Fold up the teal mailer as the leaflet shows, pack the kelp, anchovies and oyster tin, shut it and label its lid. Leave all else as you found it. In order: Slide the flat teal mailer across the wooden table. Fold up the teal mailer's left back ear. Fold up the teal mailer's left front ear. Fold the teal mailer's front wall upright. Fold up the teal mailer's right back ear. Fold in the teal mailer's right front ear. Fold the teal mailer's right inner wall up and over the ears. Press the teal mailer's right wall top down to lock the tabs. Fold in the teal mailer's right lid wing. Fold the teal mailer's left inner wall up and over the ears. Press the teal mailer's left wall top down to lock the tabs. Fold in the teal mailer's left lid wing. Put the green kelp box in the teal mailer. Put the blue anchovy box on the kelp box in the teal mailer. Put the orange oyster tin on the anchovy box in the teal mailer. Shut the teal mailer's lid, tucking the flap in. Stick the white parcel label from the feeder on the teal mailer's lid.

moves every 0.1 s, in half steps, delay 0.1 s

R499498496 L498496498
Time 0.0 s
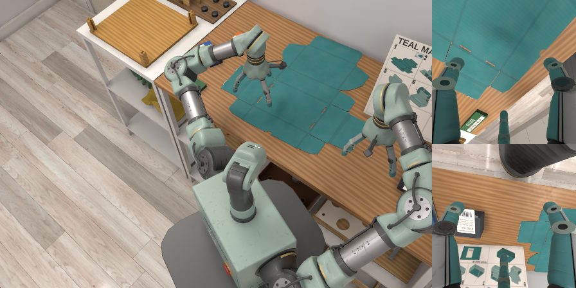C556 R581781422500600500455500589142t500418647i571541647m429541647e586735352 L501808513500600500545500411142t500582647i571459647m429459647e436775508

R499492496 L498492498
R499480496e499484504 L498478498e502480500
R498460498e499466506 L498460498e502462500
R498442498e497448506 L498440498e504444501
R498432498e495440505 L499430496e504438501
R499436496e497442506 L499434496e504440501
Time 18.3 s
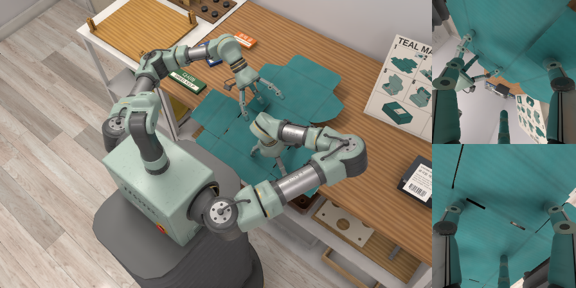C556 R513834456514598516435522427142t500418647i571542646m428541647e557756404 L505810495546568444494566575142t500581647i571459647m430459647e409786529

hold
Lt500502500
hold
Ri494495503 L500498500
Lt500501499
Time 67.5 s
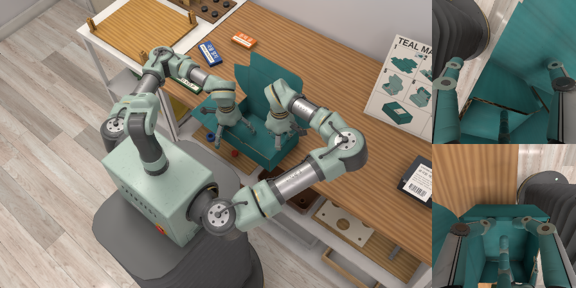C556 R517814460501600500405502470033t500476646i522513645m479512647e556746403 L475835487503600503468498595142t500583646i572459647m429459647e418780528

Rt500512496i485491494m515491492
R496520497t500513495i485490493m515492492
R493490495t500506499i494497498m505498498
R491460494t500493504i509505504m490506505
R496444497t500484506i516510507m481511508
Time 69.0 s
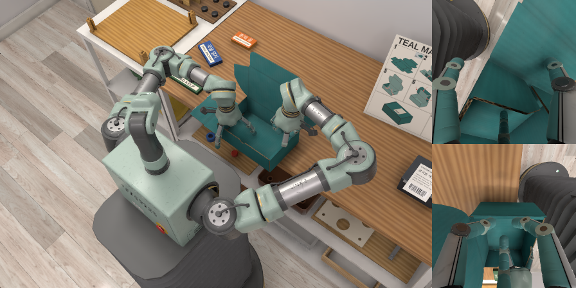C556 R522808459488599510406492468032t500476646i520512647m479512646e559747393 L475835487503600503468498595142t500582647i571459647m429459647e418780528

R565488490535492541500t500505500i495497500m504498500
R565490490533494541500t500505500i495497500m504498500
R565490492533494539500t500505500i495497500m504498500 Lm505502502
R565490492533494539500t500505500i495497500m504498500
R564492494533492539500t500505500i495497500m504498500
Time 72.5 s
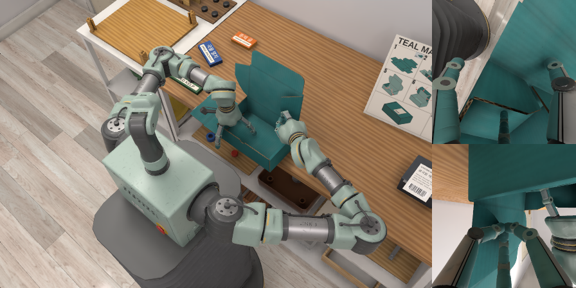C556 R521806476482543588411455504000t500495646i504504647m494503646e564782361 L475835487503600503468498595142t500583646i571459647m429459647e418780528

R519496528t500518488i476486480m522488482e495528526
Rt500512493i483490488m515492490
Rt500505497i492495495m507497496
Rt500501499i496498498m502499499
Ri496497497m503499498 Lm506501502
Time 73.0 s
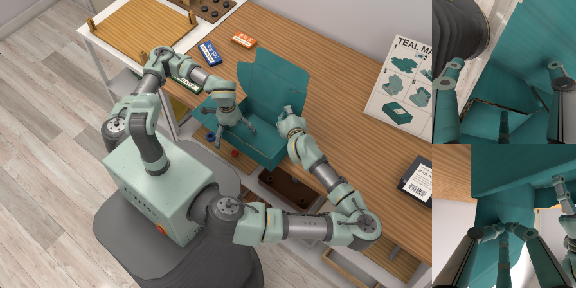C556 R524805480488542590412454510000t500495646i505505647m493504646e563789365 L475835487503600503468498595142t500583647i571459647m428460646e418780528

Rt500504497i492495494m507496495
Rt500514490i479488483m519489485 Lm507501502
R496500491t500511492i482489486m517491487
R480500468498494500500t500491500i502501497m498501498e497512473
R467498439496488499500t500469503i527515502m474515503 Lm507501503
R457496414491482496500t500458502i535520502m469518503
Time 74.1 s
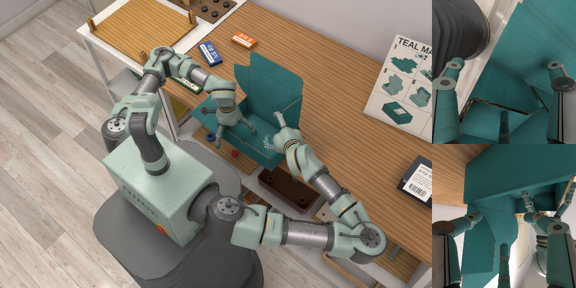C556 R516804463478552583409458502082t500449646i540525647m458525647e563783355 L475835487503600503468498595142t500583647i571459647m428459646e418780528

R465488491456476483500 L493466497
R466488496454476483500m502499500 L493428497i499500500
R466488498455476481500 L492396498493502503500m506501502
R465492499457476482500t500501500 L485382501494506499500t500504499m497500499
R470498508457480480500i499499500m501499500 L473388505491512494500t500506498m494500498
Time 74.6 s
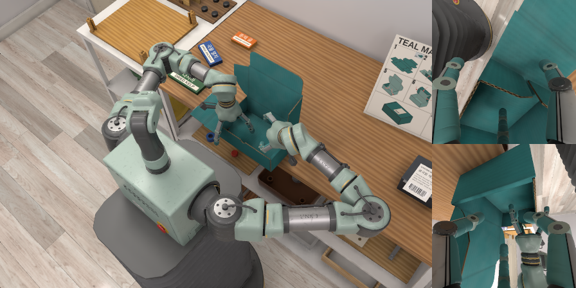C556 R509804460473575560405468498078t500453646i540524647m459524647e565770368 L475827487501600501468500595139t500575649i571459647m435459649e419775529

R472510521457482478500 L459402512486522487500t500506498
R476518532456484473500 L443418520483528481500
R476524540457486471500 L431434521480534476500
R478526543459486472500m501500500 L423450518477536473500t500501499
R478530543459488472500 L418466513477536473500
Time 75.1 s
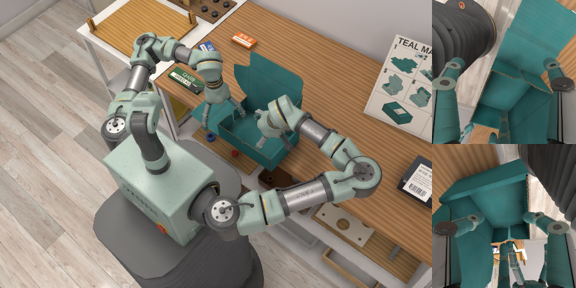C556 R505806463480593532402481493076t500454646i540523647m460523647e562758392 L467809489509599491482510598142t500582647i571459647m430459647e405767532

R480532543461488472500 L417478507475536471500
R485544538464490475500 L416486504475536471500
R493564527471492480500 L414490504475534469500
R501584515480494486500 L413494508475534469500
R509598504488496490500 L415496508475534469500
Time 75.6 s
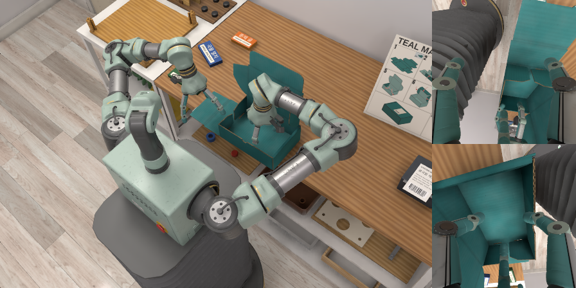C556 R502814471495600506401496488076t500454646i540523647m460523647e551751415 L452804491523593471510527596142t500582646i571459647m430459647e376772531

R513596494 L417498510475536471500
R516582489 L416500512475536471500
R515564487 L415504516475534469500
R510550490 L413512518475534469500
R505536493 L412528522477534469500
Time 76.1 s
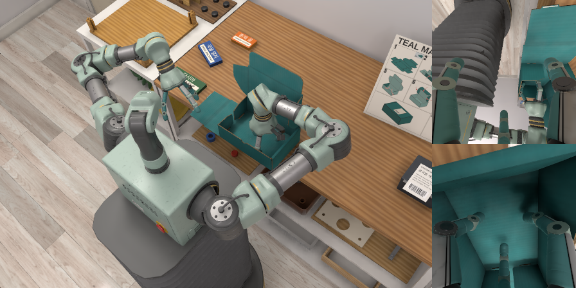C556 R504832471500600500401500487076t500454646i539523647m460523647e550760419 L435804493532580449538538584142t500582646i571459647m430459647e349774521

L408552525477534469500
L407578529479532470500
R503524494 L406596531479530470500
Rt500501501 L418590525483526474500
L444562516
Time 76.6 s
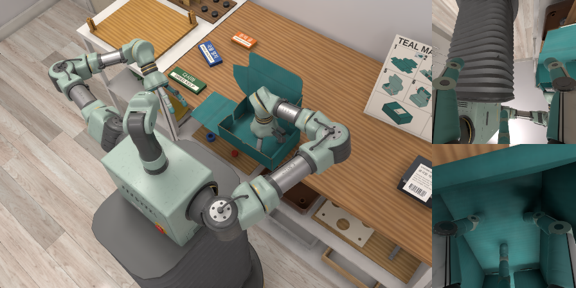C556 R504833471499600500401499487076t500454646i540523646m460523646e550762418 L417814498534564431563540567142t500582646i571459647m430459647e333771510

L472532507496510491500
hold
Ri500499502m501499501
Rm501499502
hold
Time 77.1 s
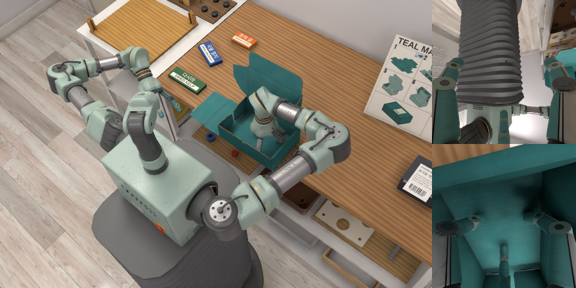C556 R504833471500600500401500487076t500455647i539523646m460524646e550761418 L410822500533557425571538560142t500582646i571459647m430459647e332772509

Ri500499503 Lt500512494i511494494m501501500
Lt500523486i516491490m515509505
Rm501498501 Lt500522485i516491490m518510506
Lt500518486i515491488m518510504
Lt500509492i512493489m518510503
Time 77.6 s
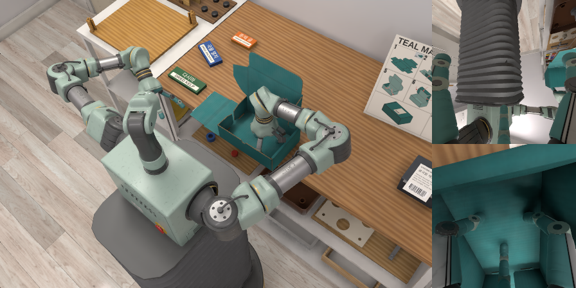C556 R504833471499600500401499487075t500454647i539523647m460523647e550761418 L410822500533557425571538560142t500605632i587450637m443467652e332772509

Li509495491m518511501
Lm518511500
Lm518510498
Lm518510497
Rt500501500i501499502 Lm516509497
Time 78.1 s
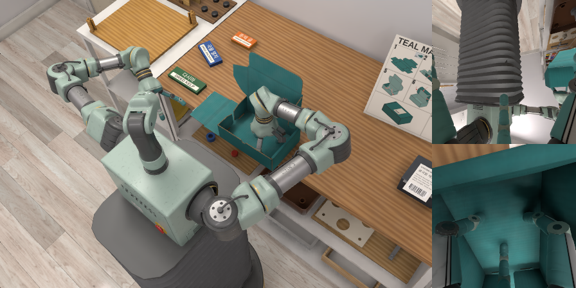C556 R504833471499600500401499487075t500454647i539523647m460523647e550761418 L410822500533557425571538560142t500611626i598444627m470483652e332772509

Lm514508497
Lm513508497
Lm511507497
Lm507504497
hold
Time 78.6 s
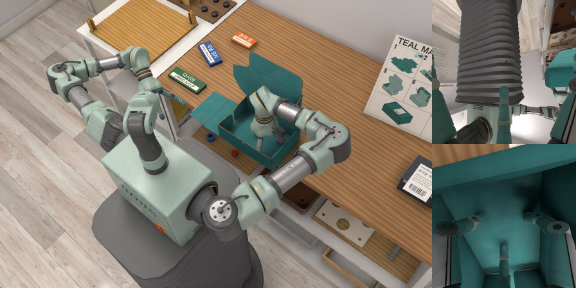C556 R504833471499600500401499487075t500454647i539523647m460523647e550761418 L410822500533557425571538560140t500612626i598444627m491495648e332772509

L503512496
L508544491500496500500
L518568483
L530570471500494500500
L542550461
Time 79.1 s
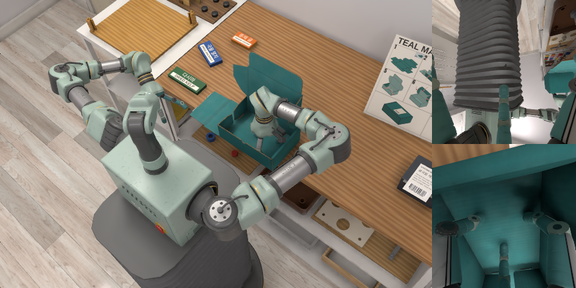C556 R504833471499600500401499487075t500454647i539523647m460523647e550761418 L411829499534557426570538561139t500612626i598444627m493496646e333773510

L549520456
Rt500502499i501499501 L546486460
Rm501498500 L534454474
L525426488
L524408492
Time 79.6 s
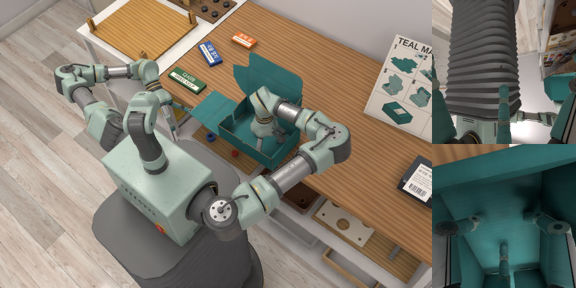C556 R504833471499600500401499487075t500455646i540523646m461523646e550762418 L419830492535557426569538562139t500612626i598444627m493496646e336777512

L532402492500502500500
Rt500500501 L545404488498506502500t500500499
Ri501500502m501499501 L558410487498510502500e556514539
Re497506506 L570420487495516503500e578524552
L578434488495520503500t500502499e604524561
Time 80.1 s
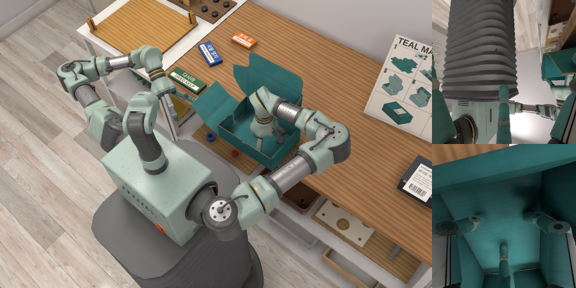C556 R504833471499600500401499487075t500455646i540523646m460523646e550762418 L426812491533557425570539560138t500610627i598444627m493496646e339776514

Ri501500503 L586452496493524505500t500504498
L593472506493524503500
L599490515493522503500
Rm501499501 L602502522496518501500t500499501
L601510524496508499500t500497502
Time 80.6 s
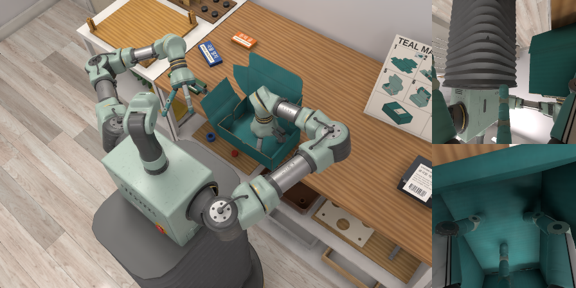C556 R504833471499600500401499487075t500455647i539523647m460523646e550760418 L443805491520554418577543547140t500614625i598444627m493496646e361782526

L597512525498496500500t500496502
Rt500499500 L591514524500482498500
L586512521502472498500t500497501
Rt500498501 L581512515504466499500t500499500
L570512505508462502500t500502499
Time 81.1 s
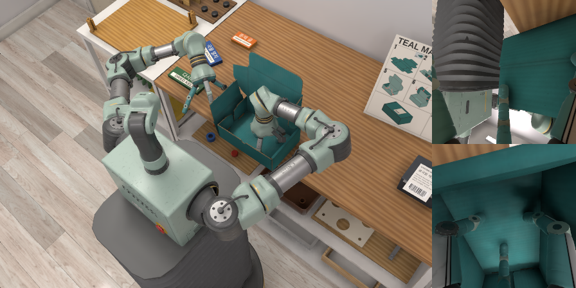C556 R504833471499600500401499487075t500455646i539523647m460523646e550760418 L461807496525554420574543552137t500609628i598444627m493495646e378786530

L559512489511460504500m499502501
L545510476515458507500
Rm501499501 L539510469517456507500m498503502
Rt500498500 L533510466519458510500
L531518467520458512500m494501503
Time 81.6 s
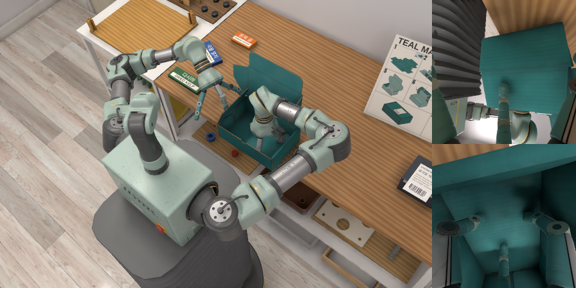C556 R504833471499600500401499487074t500455647i539522647m460522647e550760418 L472810494543562434555540573137t500611627i598444627m496497646e378788529

L530524471522460514500t500501500m491501503
Ri502501501 L527528475524462515500m488500503
L525528478523466517500m488499502
Rm501500501 L518526481522468523500m491497501
L515520485523472527500m498497499
